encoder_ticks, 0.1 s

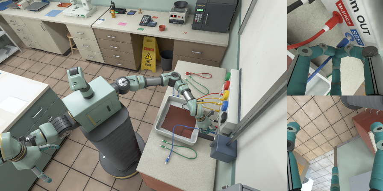R joints 165 69 -109 122 -108 161 116, 218 -345 440, 0 0 -100, 57 82 0, 142, tips 0 -82 147, 71 41 147, -71 41 147. L joints 68 65 -72 91 78 -78 -106, 596 496 106, 51 20 -84, 78 31 54, 1, tips 0 9 131, 7 -2 136, -9 -2 135. Torso joints 431. Base. Camera 679 -77 1132, -50 35 -79, 66 75 -8
3928,2828,807,3439,816,3876,3372,142,0,-82,147,71,41,147,-71,41,147,2825,2793,1226,3083,2933,1165,838,1,0,9,131,7,-2,136,-9,-2,135,431,0,0,2048

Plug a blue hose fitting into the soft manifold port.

3927,2827,808,3439,817,3874,3374,142,0,-82,147,71,41,147,-71,41,147,2811,2798,1229,3094,2883,1197,850,0,0,4,127,-10,5,123,8,4,123,431,0,0,2048
